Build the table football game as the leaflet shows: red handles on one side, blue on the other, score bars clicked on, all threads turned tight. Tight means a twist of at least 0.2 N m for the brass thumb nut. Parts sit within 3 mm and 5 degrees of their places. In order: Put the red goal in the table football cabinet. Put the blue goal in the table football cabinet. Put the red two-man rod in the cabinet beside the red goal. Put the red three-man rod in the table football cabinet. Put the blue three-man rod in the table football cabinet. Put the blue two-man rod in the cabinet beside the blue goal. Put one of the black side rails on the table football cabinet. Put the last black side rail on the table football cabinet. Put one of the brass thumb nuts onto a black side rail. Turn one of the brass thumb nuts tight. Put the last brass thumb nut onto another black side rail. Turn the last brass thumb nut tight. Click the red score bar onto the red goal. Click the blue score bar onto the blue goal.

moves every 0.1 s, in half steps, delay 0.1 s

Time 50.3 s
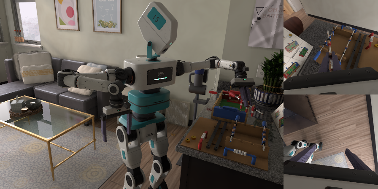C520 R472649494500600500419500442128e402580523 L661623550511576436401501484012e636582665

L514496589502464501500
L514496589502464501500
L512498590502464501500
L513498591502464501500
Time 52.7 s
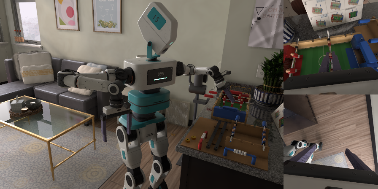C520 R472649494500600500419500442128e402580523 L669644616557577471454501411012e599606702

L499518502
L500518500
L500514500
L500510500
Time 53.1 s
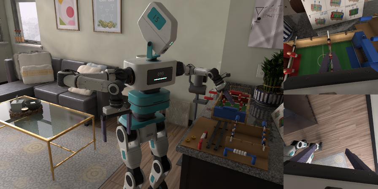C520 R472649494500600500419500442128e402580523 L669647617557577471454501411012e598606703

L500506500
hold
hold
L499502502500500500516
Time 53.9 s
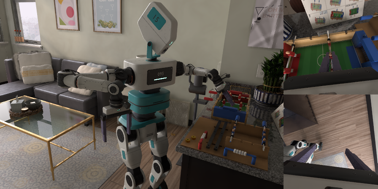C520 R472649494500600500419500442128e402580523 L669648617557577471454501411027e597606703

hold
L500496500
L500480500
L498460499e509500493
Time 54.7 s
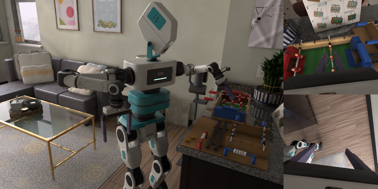C520 R472649494500600500419500442128e402580523 L668634617557577471454501411028e599606702

L497480501
hold
hold
hold
L500500500 B500500495
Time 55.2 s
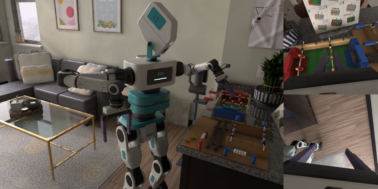C520 R472649494500600500419500442128e402580523 L667630618557577471454501411028e601606701

B500500486
B500500477
B500500468
R497500501 L501500498 B500500458
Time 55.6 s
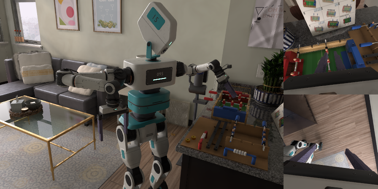C520 R464649497500600500415500447128e397580530 L667630607555577467448501414028e607606695

B500500450
B500500443
L498500499 B500500437
B500500432
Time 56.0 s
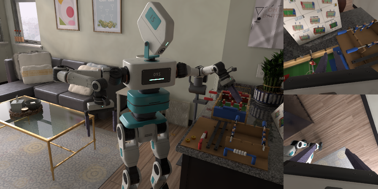C520 R445649507500600500407500463128e384580551 L664631579549577458434501425028e620605677

B500500428
B500500424
L501500498 B500500422
B500500422
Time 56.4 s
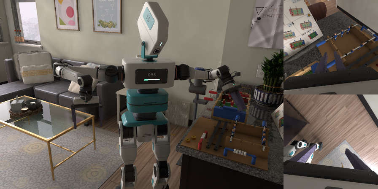C520 R426649522500600500402500483128e376580574 L655631548539577450420501439028e630605656

B500500422
R499500502 B500500424
B500500427
R500500500 B500500431
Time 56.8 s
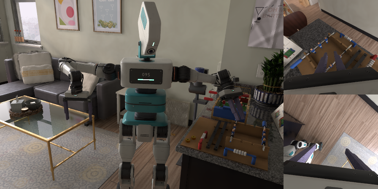C520 R405649548500600500400500509128e372580615 L633631511524577441407501463028e639605618

B500500435
B500500442
L499498502 B500500449
B500500457
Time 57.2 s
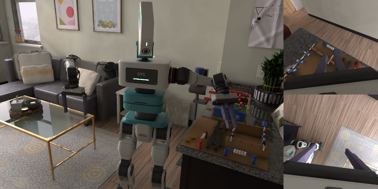C520 R396649568500600500404500527128e375580640 L613630490513577438402501480028e638605594

L502500501 B500500465
R501500498 B500500474
L502500501 B500500484
R501500498 L504500502 B500500493
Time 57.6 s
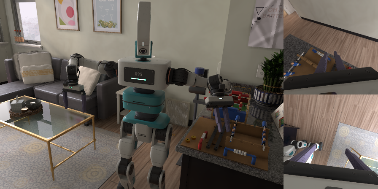C520 R393649577500600500407500536128e378580651 L603630482508577437401501489028e636605584

B506500499
L500500500 B517500501
B530500501
B541500500
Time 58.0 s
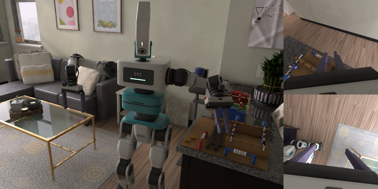C520 R390649571500600500407500536128e375580644 L601630476507577436401501489028e634606578

L499502497 B550500500
B557500500
B561500500
B561500501
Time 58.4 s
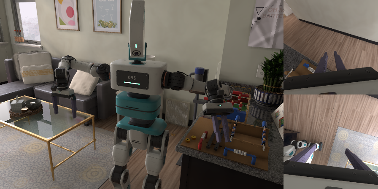C520 R381649547500600500407500536128e366580621 L592630453508577436401501489028e625606555

B558500501
B553500500
B546500500
B537500501
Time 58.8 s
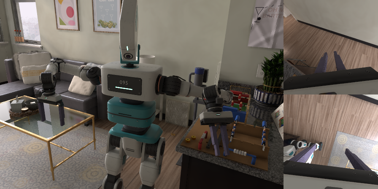C520 R374649527500600500406500535128e360580603 L584631432508577437401501489028e618605537

B525500500
B512500500
L500498504500500500500 B503500503
B499500510
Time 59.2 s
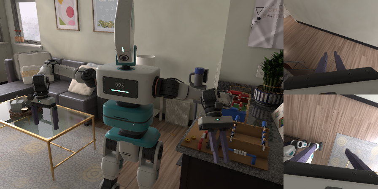C520 R370649517500600500406500535128e355580591 L582630424508577437401501488028e614605526

B499500519
R501500498 L503500499 B500500529
B501500539
R501500498 L502500501 B501500547
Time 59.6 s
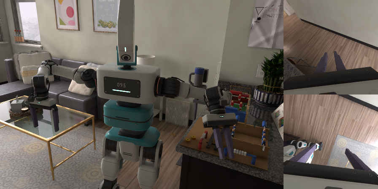C520 R373649510500600500404500529128e353580584 L590630431512577438402501482028e615605533

L502500501500498500500 B500500555
B500500561
R500500500 B500500567
B500500571
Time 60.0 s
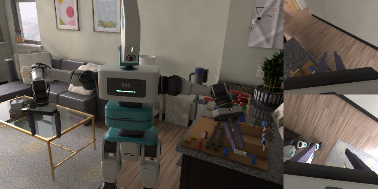C520 R384649487500600500400500508128e349581554 L613630455525577442408501461028e616605562

B500500575
L499500502 B500500577
B500500578
R501500498 B500500578
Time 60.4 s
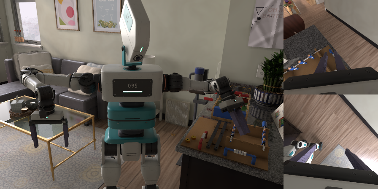C520 R399649467500600500401500488128e351581529 L630630483537577448418501443028e612605584

B500500576
B500500574
B500500570
B500500565
